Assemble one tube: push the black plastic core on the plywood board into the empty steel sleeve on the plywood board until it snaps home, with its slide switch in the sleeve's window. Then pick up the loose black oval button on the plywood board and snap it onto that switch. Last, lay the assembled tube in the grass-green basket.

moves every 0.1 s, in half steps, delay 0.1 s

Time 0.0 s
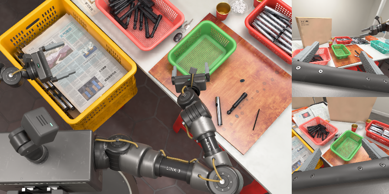C570 R536870414506550587599483502110e556831297 L421854418592507540539513409110e307883410

hold
R500502500 L500504500
R500512500e500512500 L500512500e500512500
R500524500e500524500 L500522500e500522500
R500534500e500536500 L500534500e500534500
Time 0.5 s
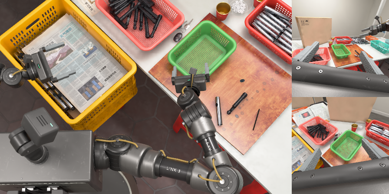C570 R536872414506550587599483502110e556834297 L421857418592507540539513409110e307885409

R500544500e500542500 L499544502e500546497
R500552500e500546500 L500552500e500556497
R498550499e500548500 L500552500e500554497
R498550499e500548500 L500550500e500552497
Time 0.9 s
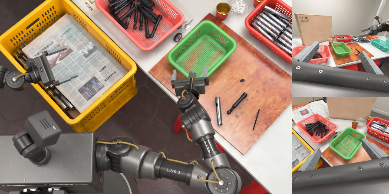C570 R536882414506550587599483502110e556843297 L421867418592507540539513409110e307896409

R500542500e500544500 L498542499e500542500
R500542500e500542500 L498542499e500542500
R500542500e500544500 L500542500e500544500
R500544500e500544500 L500542500e500544500
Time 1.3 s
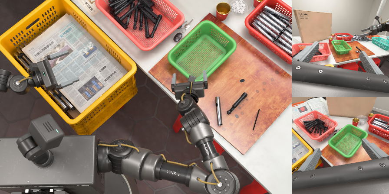C570 R536891414506550587599483502110e557852297 L420875418592507540539513409110e307905409

R500540500e500542500 L500540500e500540500
R500538500e500538500 L500538500e499538502
R498540499e500540500 L500542500e500542500
R498540499e500540500 L500540500e500540500
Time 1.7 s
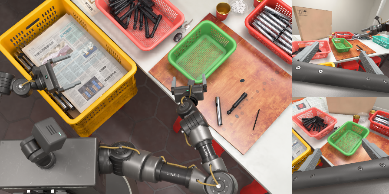C570 R536898414506550587599483502110e557858297 L421883418592507540539513409110e307911409

R500538500e500540500 L500538500e500538500
R500536500e500538500 L500536500e499534502
R500540500e500540500 L498540499e500540500
R500540500e500540500 L497540500e500540500
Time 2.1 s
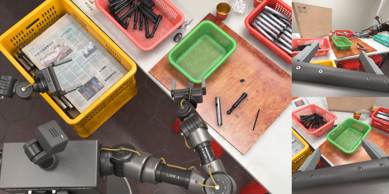C570 R536907414506550587599483502110e557868297 L421892418591507540539513409110e307921409

R500542500e500542500 L500542500e500542500
R500542500e500542500 L500542500e500542500
R500540500e500540500 L500540500e502540501
R500532500e498538499 L500534500e501530506
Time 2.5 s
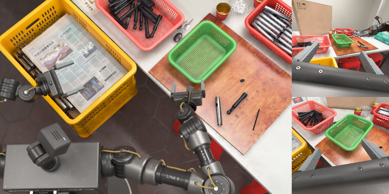C570 R536916414506550587599483502110e557876297 L420900418592507540539513409110e307929409

R500522500e498530499 L500522500e501518506
hold
hold
hold
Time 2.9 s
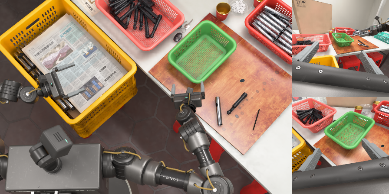C570 R536918414506550587599483502110e556880297 L421903418592507540539513409110e307931410

hold
hold
R502500497496500502460 L505504506499502502460
R505498494492500504460 L510506513498506506460
R511496489485502506460 L520510526494510511460
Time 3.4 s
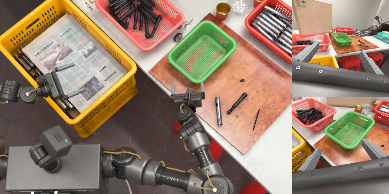C570 R536919413506551586599484503110e556879297 L421903419592508539538513408110e308931410

R519498482481502508460 L529512541492514517500
R532508472479500511460 L539516551488518521460
R545522462479500511473 L544518557489522524465
R557536453481500508500 L546520561488524526500
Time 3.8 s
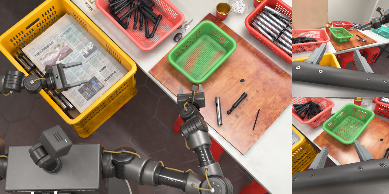C570 R541919409503562578599490504070e554875294 L427906428594522528526510404060e313925413

R567548446485502506500 L546522564488524526500
R573556443488502506500 L545520563488522526500
R574560441488500506500 L545520560489522527500
R574560441488500506500 L545520563489522527500
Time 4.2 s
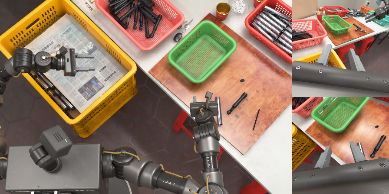C570 R554929399500570572600496504050e551877286 L437910440591540509508505400047e325912418

R574560441489500504500 L543520562488522526500
R568562449490502503500 L539518558489520524500
R558562459490502503500 L532514547491516521500
R538558474493500502500 L523510536493510515500
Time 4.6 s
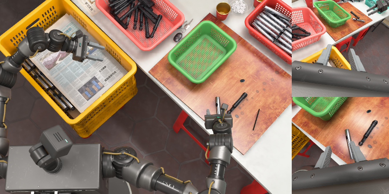C570 R568941388498575566600499504050e550879283 L445914451583555491492497400047e346893418

R524550486496500502500 L513506525497506510500
R510536497
R502522501
R499510502
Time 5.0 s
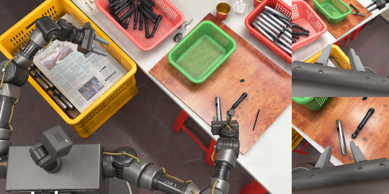C570 R573951385497576565600500504050e551881284 L448915455579560486488494401047e355886416

L499500502
R500500500
hold
hold
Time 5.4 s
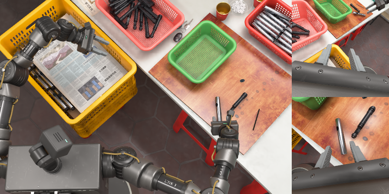C570 R573951385497576565600500504050e551881284 L448915456579560487488494401047e355886416

R500506500
R501514498
R503526500
R503536502
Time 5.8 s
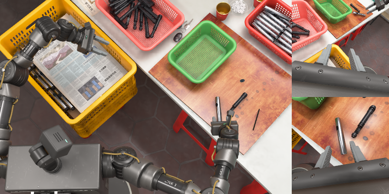C570 R573953385498576565600500504050e552882284 L448915456579560487488494401047e355886416

R502542507
R503540510498502499500e512524514
R500532510
R498522509
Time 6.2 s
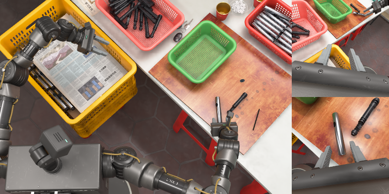C570 R574961387498577564600500503050e554886287 L448915456579560487488494401047e355887416

R499514504
R498508503
hold
R500500500
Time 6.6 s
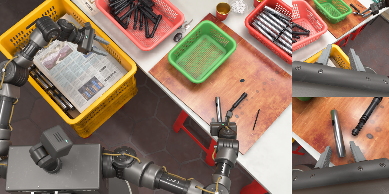C570 R573964388498577564600500503050e555887288 L448915456579560487488494401047e355886416

hold
R500500500500500500460
R500500500500500500460
R500500500500500500460
R500500500500500500460
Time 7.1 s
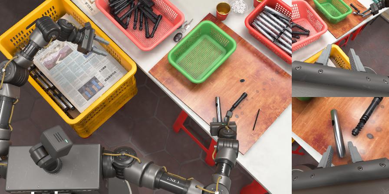C570 R574964388498577564600500503026e555887288 L448915456579560487488494401047e355887416

hold
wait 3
R498492499 L506504499
R498482499 L511510499
R497468500501498498500 L522518494
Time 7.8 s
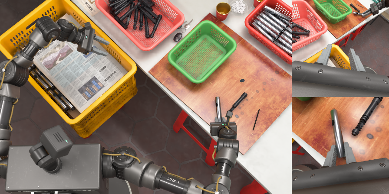C570 R574964388498577564600500503021e555887288 L448915456579559487488494401047e355887416

R498460503502494497500 L529522495
R494458505505486494500 L536526493
R492464507506480492500 L535526494
R487472510509472489500 L526520495
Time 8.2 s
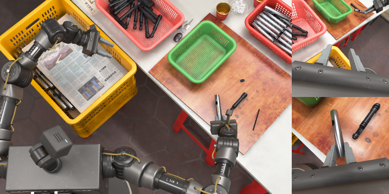C570 R573956388496576565600497509021e553884286 L454920454579560487488494401047e361890416

R483478512509468485500 L515512497
R481482511511466483500 L506506499
R481484511511464483500
R483484512511464483500
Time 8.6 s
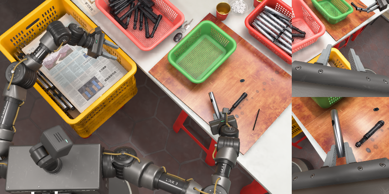C570 R570952391489572569594485530021e553883286 L457922454579560487488494401047e362891415

R482484514511464483500
R481484511511466483500e504504505
R480484512512466484500
R472482519512466484500
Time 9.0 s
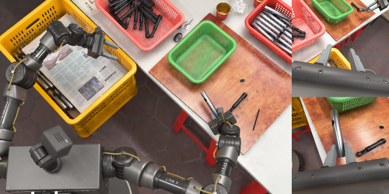C570 R566949393481569570582472550021e554883288 L457922454579560487488494401047e362891415

R462482526509468485500
R445478538508470486500 L500500500
R428476550508472486500
R415474560510474487500
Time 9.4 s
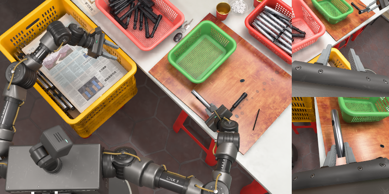C570 R557945399472566569565460565021e555883293 L457922454579560487488494401047e362891415

R410472567509474489500
R409472568509476489500e523520558
R407472567507476488500e524526567
R407472567509476489500
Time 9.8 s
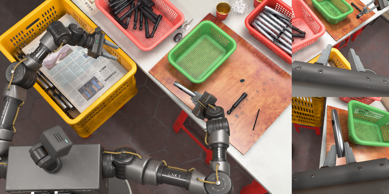C570 R539940412466565568549451572021e560886304 L457922454579560487488494401047e362891415

R406472569509474489500
R406472569509476489500
R404472567507476488500
R407472567507476488500
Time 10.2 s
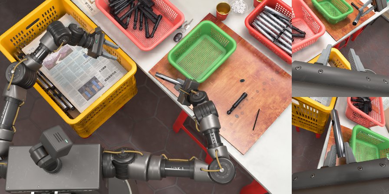C570 R520934426460565565532444576021e564895324 L458922454579560487488494401047e362891415

R407472567509476489500
R408472570509476489500e480572659
R407474567507476488500
R412474564507476488500e458522635
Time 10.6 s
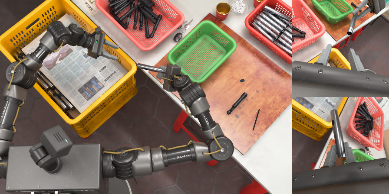C570 R502929440454565561514438577021e560910354 L458922454579560487488494401047e362891415

R424478552506480489500e463496600
R445482538505486494500e475478564
R466488524504492495500e485480536
R484494511e493490515
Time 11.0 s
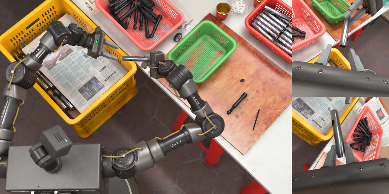C570 R488925449451566557500435576021e554908369 L457922454579559487488494401047e362891415

Re499494504
hold
hold
hold
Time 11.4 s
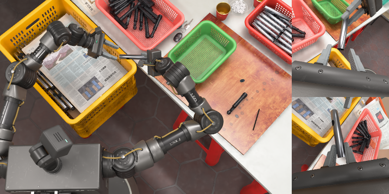C570 R487925450451566557499434575021e554907369 L458922454579560487488494401047e362891415

L504502498
L511506496
L521512493
L527518491
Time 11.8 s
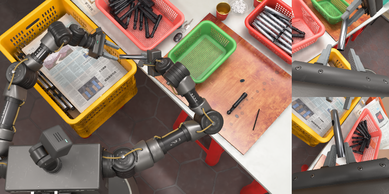C570 R487925450451566557499434575021e554907369 L460923453579559487488494401047e364891415

R500500500 L529518492
L525516494
L516510495
L510508497
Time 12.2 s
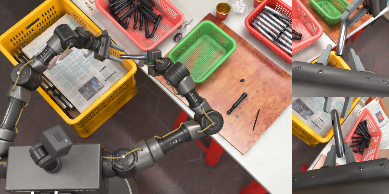C570 R487925450451566557499434575021e554907369 L465927452579560487488494401047e368893414

hold
hold
hold
L500498500500502500460
L500498500500502500460
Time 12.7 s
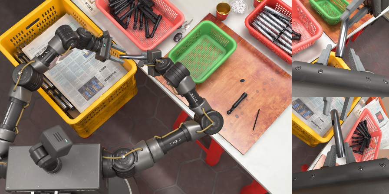C570 R487925450451566557499434575021e554907369 L465927452579560487488494401047e369893414

L501500498500500500460
L498500499500500500466
hold
hold
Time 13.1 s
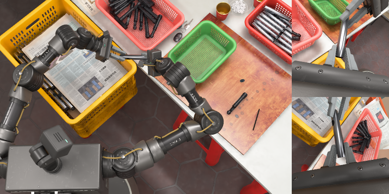C570 R487925450451566557499434575021e554907369 L465927452579559486487494401022e369893414

hold
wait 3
R500500500500500500523
hold
hold
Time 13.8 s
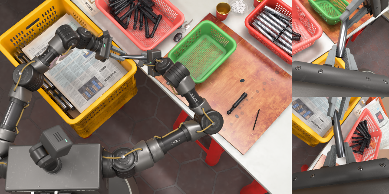C570 R487925450451566557499434575033e554907369 L465927452579560486487494401022e369893414

hold
R501496496
R506490492
R512482484e510482480
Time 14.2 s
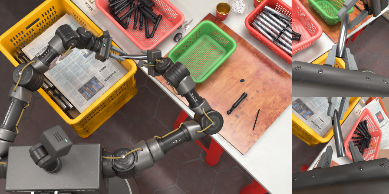C570 R487924450451566557499434575044e554907369 L465927452579560486487494401022e369893414

R521472476e513476470
R529466469499502502500e517478465 L500500497500498500500
R539470467499508504500 L498500493500494500500
R545478472499516507500 L496500489499488502500
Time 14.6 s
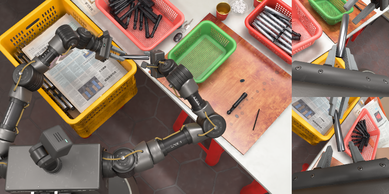C570 R492919445451566557500435576044e558903362 L465927452579560487488494401022e368894414

R553492478498522509500 L492500481495480504500
R559504483497530513500 L488498473494472505500
R562512485499534514500 L483498469494468505500e452550516
R565514485498536516500 L483498466494466505500e463542512
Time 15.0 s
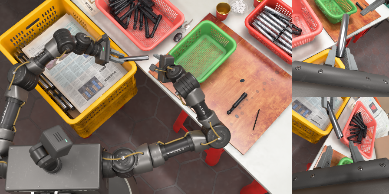C570 R503918441457563564518436575044e562903349 L463927448578562497504491401022e358902417

R567516486498536516500 L483500464492464507500
R567516486498538516500 L483500464492464507500
R567516486499538514500 L484500465492464507500
R567516486498538516500 L483500464492464507500
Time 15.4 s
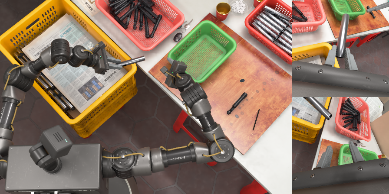C570 R516921438468560573544441568044e564902335 L460927441574565514529487405022e354905418

R565516485498536516500 L484500462492464507500e498472499
R568518484498536516500 L481500462492464507500e501456498
R568516484499538514500 L480500464492464507500e508442496
R567516486499538514500 L481500465492466507500e513438493
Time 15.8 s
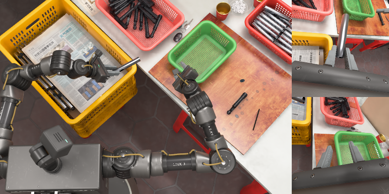C570 R530925435481558579566448555044e564899324 L456928433566570529553484417022e354898418

R565516485498538516500 L483502469494468505500e516434489
R566518483498536516500 L487502477495476504500e514442488
R566518483498536516500 L492500484496484502500e510454490
R566518483497538513500 L495500491498490503500e508474493
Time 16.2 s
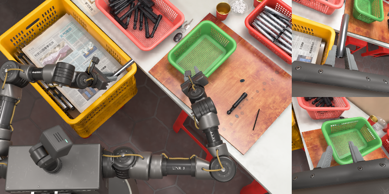C570 R544928432495558581583457536044e564897317 L454928428557573538569483429022e357887416

R566516483497538513500 L496500495e505488496
R566518483498538516500 Le501496498
R566518483498536516500
R568518482498536516500
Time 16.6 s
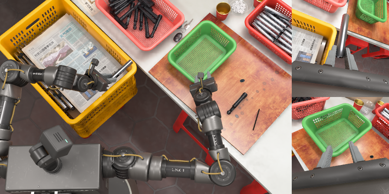C570 R557932429510560579594467513044e563896314 L453928427555574539571484432022e358885415

R568518482498538516500
R566518480498538516500
R566520480496538515500
R566520480496538515500
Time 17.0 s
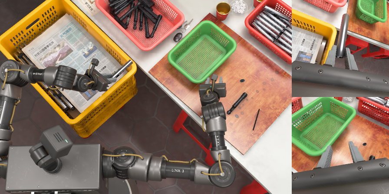C570 R571936425523563574597478489044e563896313 L453928427555574539571484432022e358885415

R563518481499538514500
R563518481499536514500
R564518479496538515500
R564518479496538515500
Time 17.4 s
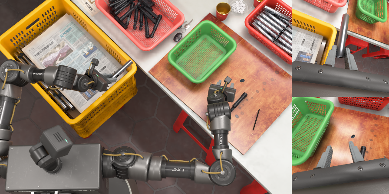C570 R584940422534567566593488465044e563896315 L453928427555574539571484432022e358885415

R564520479498538516500
R562522480499536514500
R558524481497534513500
R551528487497528510500
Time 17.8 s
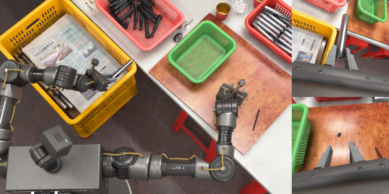C570 R597944418542573555582497442044e564897319 L453928427555574539571484432022e358885415

R541532494498520509500
R527530498499512504500
R513524500499506502500
R504516501
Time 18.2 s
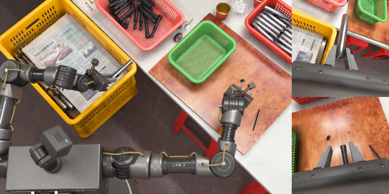C570 R604950416544576548574500432044e564898323 L453928427555574539571484432022e358885415

hold
hold
hold
hold
hold
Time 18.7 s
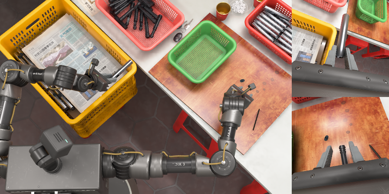C570 R604952417544576548573500432044e564898323 L453928427555574539571484432022e358885415

R502506501
R502514504
R505526506
R508534509
R510538510
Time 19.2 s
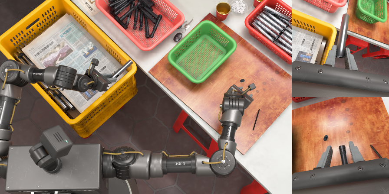C570 R605955417544576548573500432044e564899324 L453928427555574539571484432022e358885415

R510538510
R507532508
R505522506
R503512502
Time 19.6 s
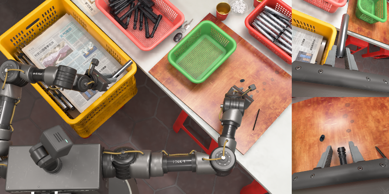C570 R607963419544576548573500432044e564901326 L453928427555574539571484432022e358885415

R502506501
hold
hold
R500500500500502500473
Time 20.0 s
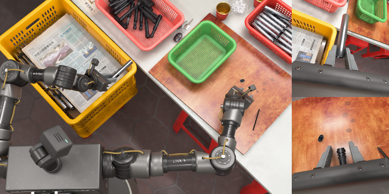C570 R607964420544576548573500432044e564901327 L453928427555574539571484432022e358885415

hold
hold
hold
hold
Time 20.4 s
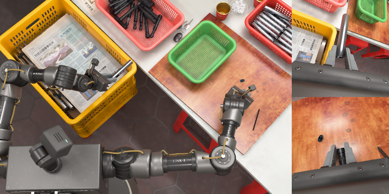C570 R608964420545576547573500431021e564901327 L453928427555574539571484432022e358885415

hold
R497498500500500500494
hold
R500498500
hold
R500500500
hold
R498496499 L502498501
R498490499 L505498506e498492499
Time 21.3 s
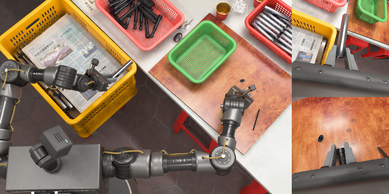C570 R608964420545576547573500431021e564901327 L453928427555574539571484432022e358885415

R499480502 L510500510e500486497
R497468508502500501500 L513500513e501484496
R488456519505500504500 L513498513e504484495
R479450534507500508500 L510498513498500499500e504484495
